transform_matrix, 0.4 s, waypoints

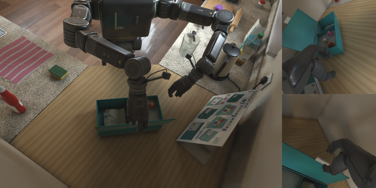R 656 -58 323, 0 0 -100, 100 -8 0, 43, tips 15 19 124, 24 76 125, 7 76 125, -10 40 66, -21 39 59. L 452 214 143, -1 0 -100, -29 96 0, 44, tips 15 -17 124, 24 -76 126, 6 -76 125, -10 -40 66, -22 -39 59. Base. Camera 925 -196 988, -49 22 -85, 21 97 12
right matrix: 0.078 0.997 -0.003 0.656 0.997 -0.078 -0.001 -0.058 -0.002 -0.003 -1.000 0.323; gripper: 0.043; thumb: 0.015 0.019 0.124; index: 0.024 0.076 0.125; middle: 0.007 0.076 0.125; ring: -0.010 0.040 0.066; little: -0.021 0.039 0.059
left matrix: -0.956 -0.294 -0.005 0.452 -0.294 0.956 -0.001 0.214 0.005 0.001 -1.000 0.143; gripper: 0.044; thumb: 0.015 -0.017 0.124; index: 0.024 -0.076 0.126; middle: 0.006 -0.076 0.125; ring: -0.010 -0.040 0.066; little: -0.022 -0.039 0.059
base: 0.000 0.000 0.000

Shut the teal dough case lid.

right matrix: 0.079 0.997 0.000 0.660 0.997 -0.079 -0.002 -0.058 -0.002 0.000 -1.000 0.303; gripper: 0.036; thumb: 0.015 0.023 0.124; index: 0.024 0.073 0.125; middle: 0.007 0.073 0.125; ring: -0.010 0.041 0.065
left matrix: -0.956 -0.294 -0.005 0.452 -0.294 0.956 -0.001 0.214 0.005 0.000 -1.000 0.143; gripper: 0.043; thumb: 0.015 -0.018 0.124; little: -0.021 -0.039 0.059
